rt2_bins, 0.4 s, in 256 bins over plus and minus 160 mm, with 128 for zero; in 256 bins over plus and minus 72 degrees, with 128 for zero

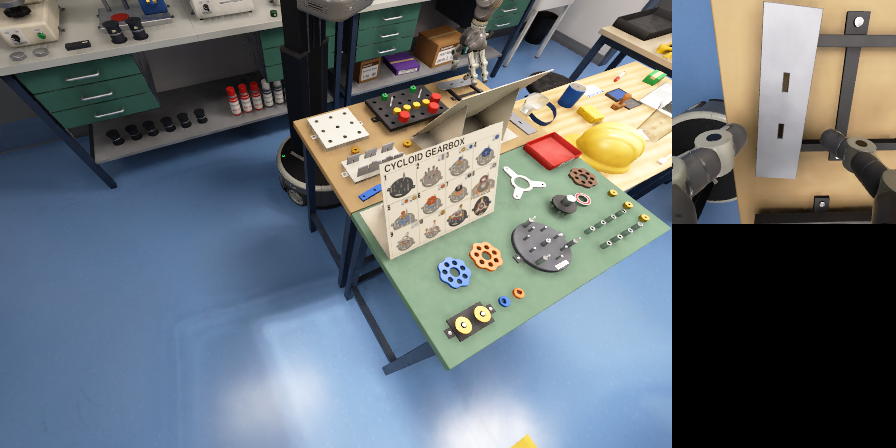R 579 305 900, 2 -2 -100, 87 -50 3, 64, tips 0 -45 176, 30 124 157, 0 43 178, -30 125 157. Base. Camera 852 -1098 1588, -29 45 -84, 81 59 4

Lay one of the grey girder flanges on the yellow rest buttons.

0 131 135 120 128 128 124 146 128 128 128 128 128 128 128 128 128 128 128 128 128 128 128
